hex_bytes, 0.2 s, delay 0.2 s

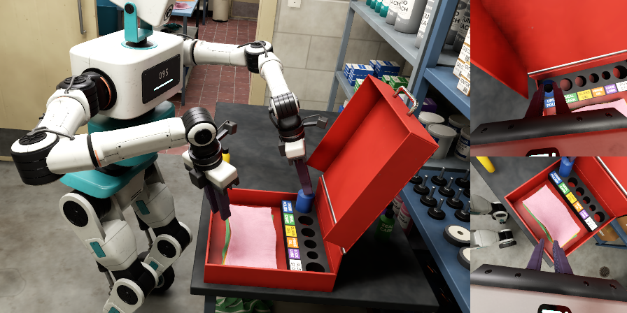R 20 624 798, 23 95 21, 69 0 -72, 22. L 264 670 990, 38 92 -4, -11 0 -99, 21. Base. Camera 780, 4 51 86, 100 -9 0

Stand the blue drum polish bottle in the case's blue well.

800800800800800800D317D0801858800800800E0C800800800
